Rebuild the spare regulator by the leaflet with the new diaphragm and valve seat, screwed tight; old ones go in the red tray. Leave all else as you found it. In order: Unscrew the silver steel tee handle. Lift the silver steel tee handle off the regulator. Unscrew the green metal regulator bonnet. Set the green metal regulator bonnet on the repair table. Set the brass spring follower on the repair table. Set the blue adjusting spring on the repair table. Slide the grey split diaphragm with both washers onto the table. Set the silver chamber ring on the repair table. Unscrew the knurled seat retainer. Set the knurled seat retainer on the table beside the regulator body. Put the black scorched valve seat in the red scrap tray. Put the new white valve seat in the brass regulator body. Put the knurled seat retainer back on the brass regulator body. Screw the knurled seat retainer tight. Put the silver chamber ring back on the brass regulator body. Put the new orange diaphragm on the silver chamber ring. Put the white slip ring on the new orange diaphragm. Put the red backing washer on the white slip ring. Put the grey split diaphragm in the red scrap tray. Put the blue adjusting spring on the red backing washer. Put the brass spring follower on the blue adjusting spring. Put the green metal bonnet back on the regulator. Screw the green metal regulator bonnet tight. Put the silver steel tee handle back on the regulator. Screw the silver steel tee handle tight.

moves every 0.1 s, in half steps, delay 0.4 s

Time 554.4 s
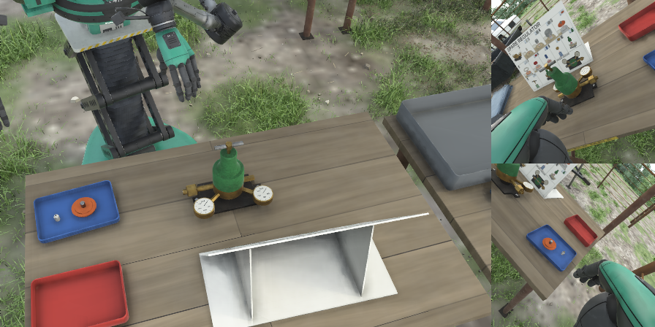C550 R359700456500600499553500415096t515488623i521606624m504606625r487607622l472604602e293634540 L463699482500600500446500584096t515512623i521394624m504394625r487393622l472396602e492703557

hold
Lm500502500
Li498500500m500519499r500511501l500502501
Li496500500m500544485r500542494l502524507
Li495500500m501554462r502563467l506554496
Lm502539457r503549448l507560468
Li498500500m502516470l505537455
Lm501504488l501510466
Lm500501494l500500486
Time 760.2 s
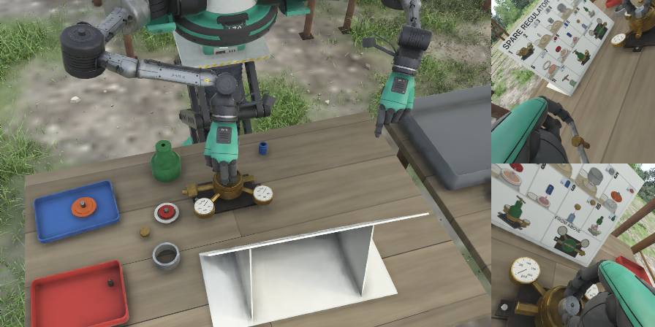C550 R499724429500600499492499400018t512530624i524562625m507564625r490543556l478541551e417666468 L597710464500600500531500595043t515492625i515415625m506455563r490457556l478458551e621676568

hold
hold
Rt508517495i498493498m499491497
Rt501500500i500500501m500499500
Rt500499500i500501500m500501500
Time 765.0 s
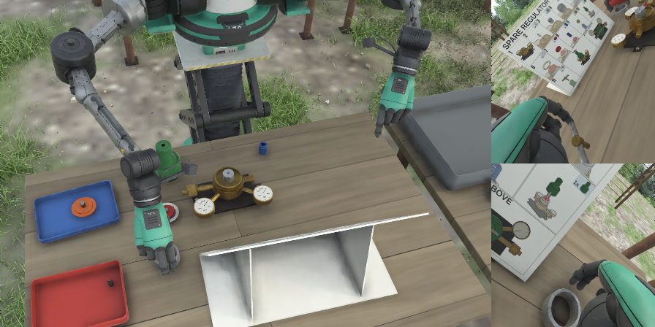C550 R464738381500600501528501404068t515505624i524588625m506589625r490541566l479539559e408674471 L597711464500600500531500595043t515492625i515415625m506455563r490457556l478458551e621676568

R500500500
Rt500503500i500496500m500497500
Rt500506500i500494500m500495500
Ri500494500m500495500
Rt500505500i500494500m500495500
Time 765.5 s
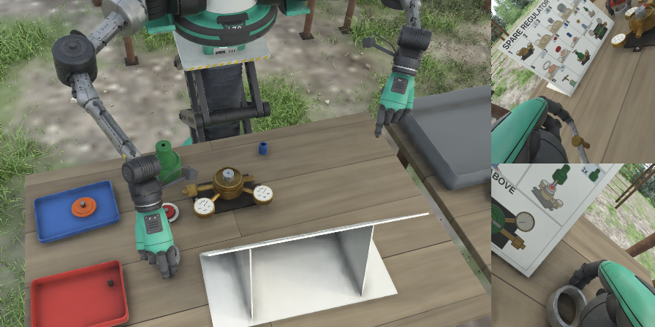C550 R464741381500600501528501404068t515505624i524588625m506589625r490541566l479539559e408676471 L597710464500600500531500595043t515492625i515415625m506455563r490457556l478458551e621676568

Rt500504500i500495500m500495500
Rt500499500i500500501m500495500
Ri500501500m500499500
Rt500505500i500498500m500499500
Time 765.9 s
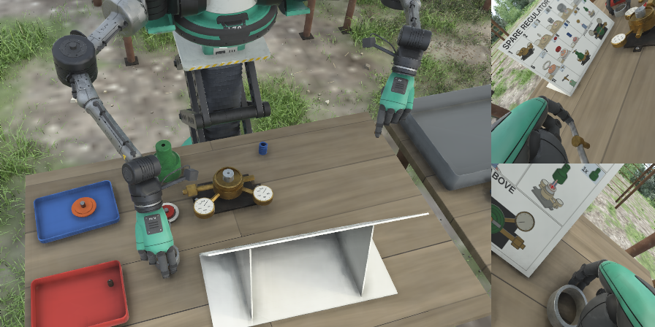C550 R464741381500600501528501404058t515510624i524582625m506584625r490541566l479539559e408676471 L597710464500600500531500595043t515492625i515415625m506455563r490457556l478458551e621676568

Rt500511499i500495499m500497499r500500498l500500498
Rt501514499i499494499m500495499r500500497l501500497
Rt501512499
Rt501512499i499493500m500494499r500500497l501501498
Rr500500497l500500498
Rl500500498
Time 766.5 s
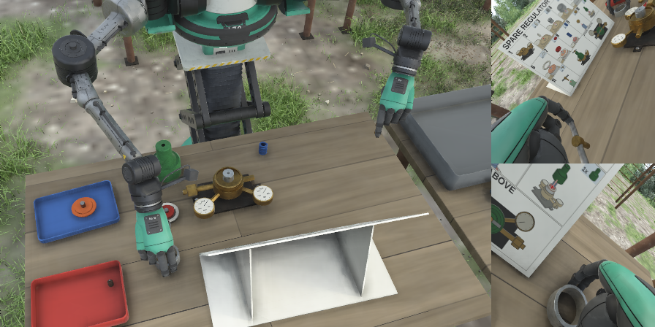C550 R464741381500600501528501404054t515511624i524581625m506581625r490541564l478539558e408676471 L597710464500600500531500595043t515492625i515415625m506455563r490457556l478458551e621676568

Rr500500497l500500498
R500496500
R500478500t500512499r500501497l500501498
R500454500
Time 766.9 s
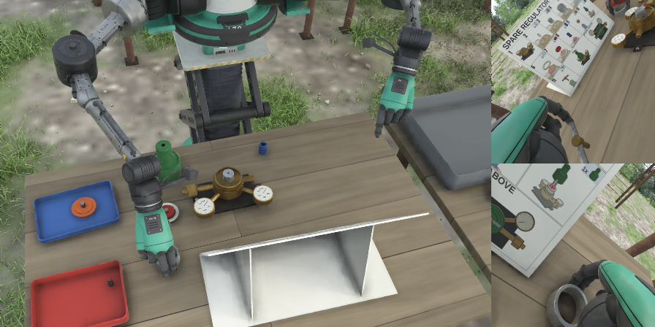C550 R464741381500600501528501404054t515512624i524581626m506580625r490541561l479540555e408676471 L597710464500600500531500595043t515492625i515415625m506455563r490457556l478458551e621676568

R500422500
R499398506r499501499l500501499e489460505
R498398530e471458518
R498416558e458466528
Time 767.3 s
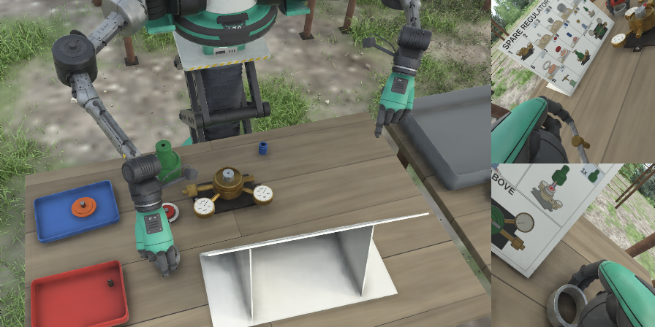C550 R464738381500600501528501404054t515512624i524581626m506580625r490541558l479541553e408674472 L597711464500600500531500595043t515492625i515415625m506455563r490457556l478458551e621676568

R516450585
R540482603
R566498603
R585500593
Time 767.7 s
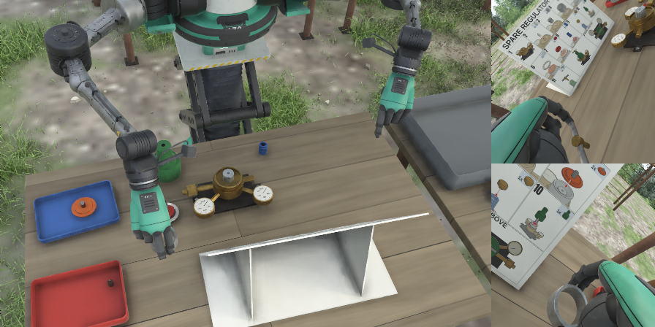C550 R464719385500600500528500404054t515512624i524580626m506580625r490542557l478542551e402666475 L597711464500600500531500595043t515492625i515415625m506455563r490457556l478458551e621676568

R594502588
R594502588e534490477
R589502586e538488475
R578506576e544492474
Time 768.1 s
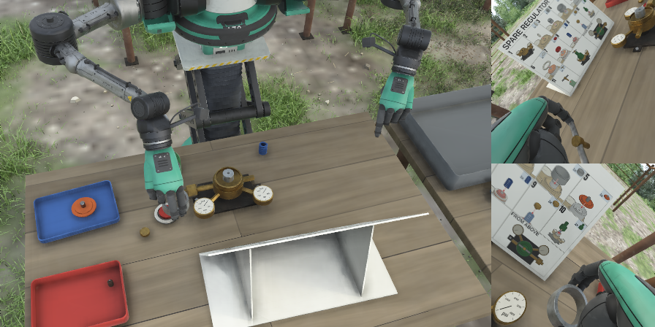C550 R474714406500600500528500404054t515512624i524580626m506580625r490542556l478542551e398665478 L597710464500600500531500595043t515492625i515415625m506455563r490457556l478458551e621676568

R551520550e531498482
R523534524
R505526507
hold
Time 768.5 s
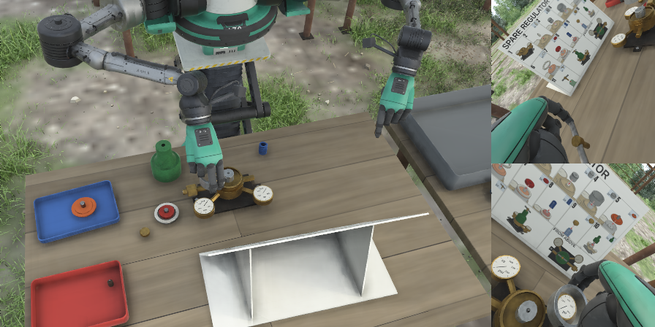C550 R494715424500600500528500404054t515512624i524580626m506580625r490542556l478542551e406664473 L597710464500600500531500595043t515492625i515415625m506455563r490457556l478458551e621676568

hold
hold
hold
hold
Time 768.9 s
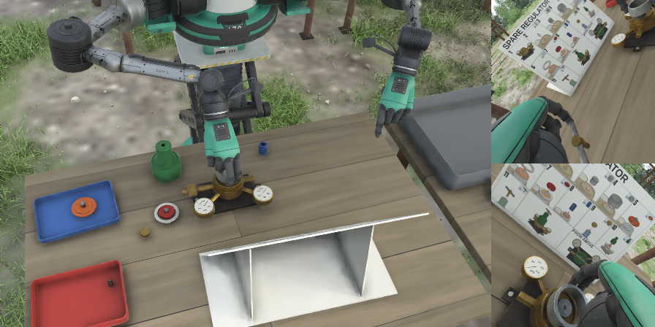C550 R499720429500600501528501404054t515512624i524580626m506580625r490542556l478542551e408665471 L597711464500600500531500595043t515492625i515415625m506455563r490457556l478458551e621676568

R500500502
R501504504
R503508505
R504508503
R500508500
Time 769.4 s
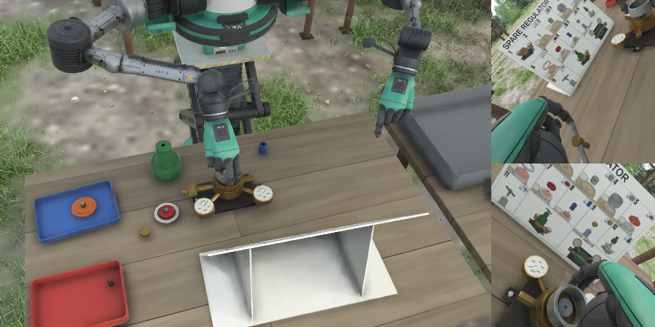C550 R499720429500600501528501404054t515512624i524580626m506580625r490542556l478542551e408665471 L597711464500600500531500595043t515492625i515415625m506455563r490457556l478458551e621676568

R496506497
R495504495
R497502493
R497502495
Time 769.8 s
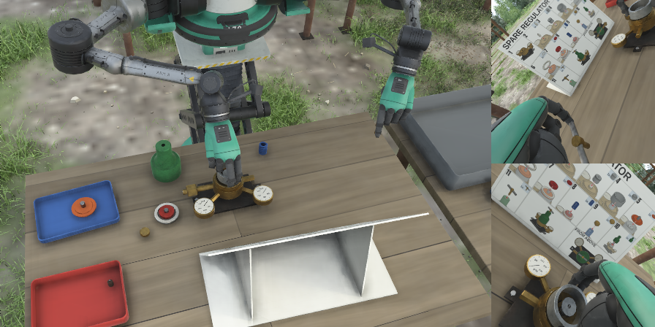C550 R499722429500600501528501404054t515512624i524580626m506580625r490542556l478542551e409666471 L597711464500600500531500595043t515492625i515415625m506455563r490457556l478458551e621676568

R498504498
R498506500
R500508500
R500510502
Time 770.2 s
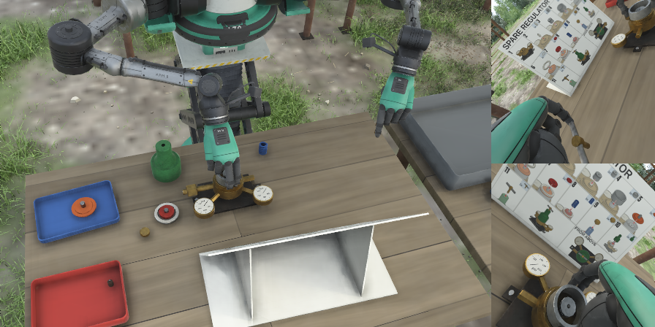C550 R499723428500600501528501404054t515511624i524580626m506580625r490542556l478542551e409666471 L597710464500600500531500595043t515492625i515415625m506455563r490457556l478458551e621676568

hold
hold
R498500498
hold
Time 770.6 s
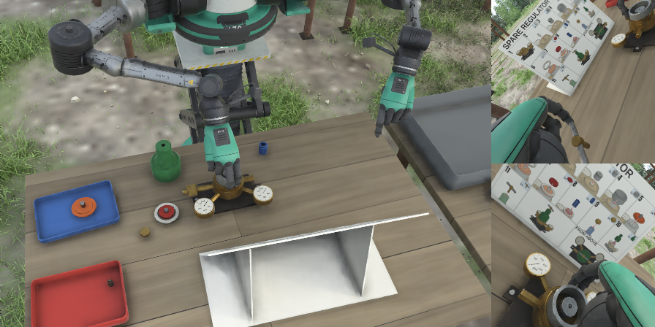C550 R499723428500600500528500404054t515511624i524580626m506579625r490542556l478542551e409666471 L597710464500600500531500595043t515492625i515415625m506455563r490457556l478458551e621676568

hold
hold
hold
hold
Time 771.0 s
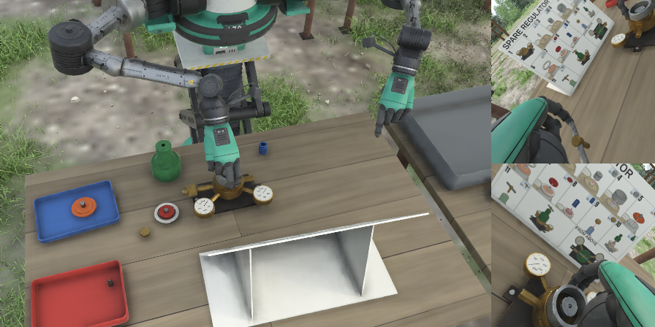C550 R499723428500600501528501404054t515511624i524580626m506580625r490542556l478542551e409666471 L597710464500600500531500595043t515492625i515415625m506455563r490457556l478458551e621676568

hold
R500502500
R502502500
R506502501
hold
R502502500
R500504500t503513499i500494499r500501499
R500504500
R500504500
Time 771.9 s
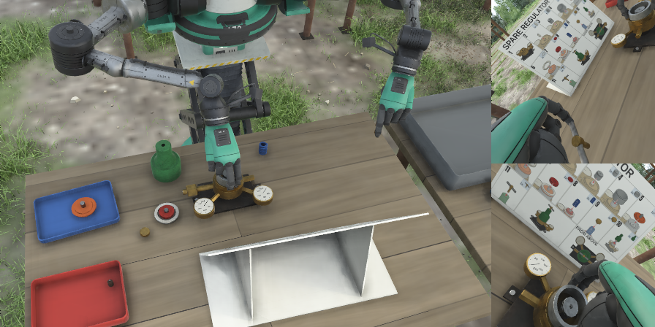C550 R499724428500600501527501404054t514511624i523580626m506580625r490542556l478542551e409667471 L597710464500600500531500595043t515492625i515415625m506455563r490457556l478458551e621676568

hold
hold
R500500500
hold
hold
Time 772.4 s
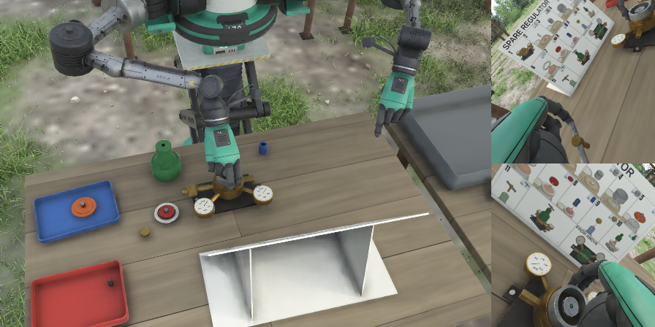C550 R499724428500600501528501404054t515511624i524580625m506580625r490543556l478542551e409667471 L597710464500600500531500595043t515492625i515415625m506455563r490457556l478458551e621676568

hold
R500500500
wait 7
Rt501511500i499495500m500496500
Rt501504500i500498500m500499500
Rt500499500i500501500m500501500
R500500500t500499500i500501500m500501500
Rt500498500i500502500m500502500
Rt500498500i500502500m500503500
Rt500495500i500506500m500506500r500500501l500500501
Rt500491500i500511500m500511500r500498504l501498503
Rt500491500i500511500m500511500r500499503l500499503
Rr500498506l501498505
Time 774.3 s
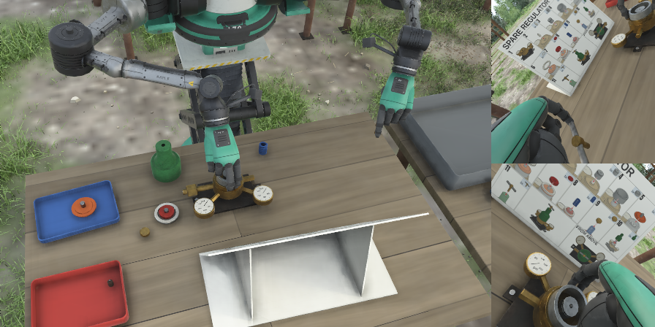C550 R499724428500600501528501404059t515508624i524582625m506582625r490543556l478542551e409667471 L597710464500600500531500595043t515492625i515415625m506455563r490457556l478458551e621676568

Rt500498500l500500503
Rr500500504l500500503
Rr500500502l500500502
Rr500500502
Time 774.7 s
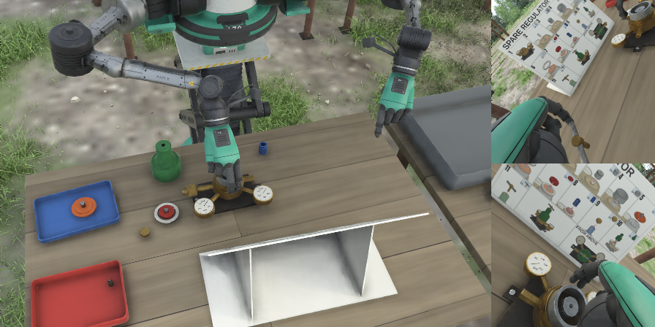C550 R499724428500600501528501404081t515498624i524594626m506594625r490541560l478540555e409667471 L597710464500600500531500595043t515492625i515415625m506455563r490457556l478458551e621676568

Rr500500502
Rl501500501
hold
R500498500t500502500i500498500m500498500l500499501
R500484500t500507500i500493500m500492500
R498468500t500511500i500488500m500488500
R474452496500498500500t500511500i500488500m500488500
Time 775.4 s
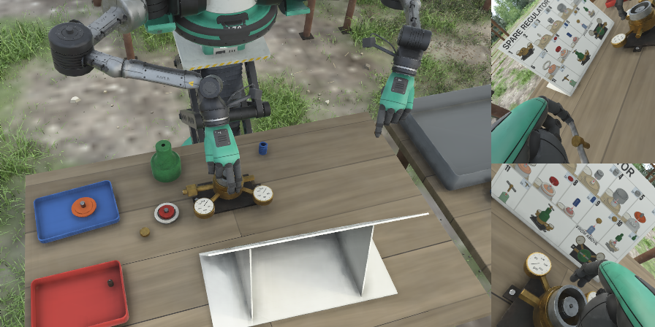C550 R499724428500600501528501404082t515498625i524595625m506595625r490540566l479540559e409667471 L597710464500600500531500595043t515492625i515415625m506455563r490457556l478458551e621676568

R444448494500496500500t500510500i500488500m500488500
R413464487500494500500t500510500i500488500m500488500
R391486484500492500500t500510500i500488500m500488500
R379498482500492500500t500510500i500489500m500489500
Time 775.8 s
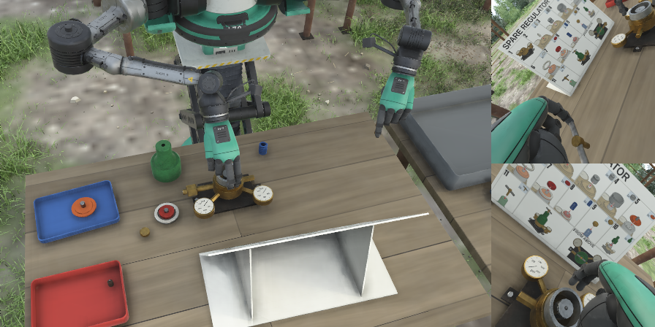C550 R497718428500600501528501404060t515508625i524583626m506583625r490540566l478539560e407665472 L597711464500600500531500595043t515492625i515415625m506455563r490457556l478458551e621676568

R379500482500494500500t500510500i500494500m500494500
R382500481500494500500t500501499m500498499
R382500481500492500500t500505499i499496499m500496499r500500499l501501499
R382500481500492500500t500504500i500499500m500499500r500499500l501500500
